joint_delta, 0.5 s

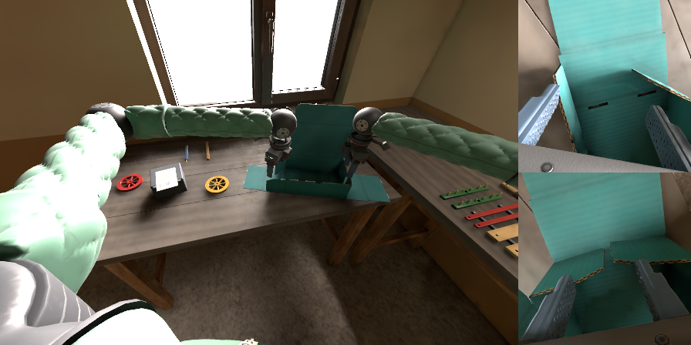R joints 84 40 -91 99 84 -86 -39, 800 -147 91, 0 0 -100, -99 -15 0, 60. L joints 83 43 -89 117 72 -91 -30, 706 131 111, 17 8 -98, 96 -25 15, 85. Torso joints 586. Base. Head 17 42. Camera 141 25 601, 70 22 -68, 29 -96 0

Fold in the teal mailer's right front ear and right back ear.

R492501496501496508503503 L437516530460565520698500 B500500500 E500500
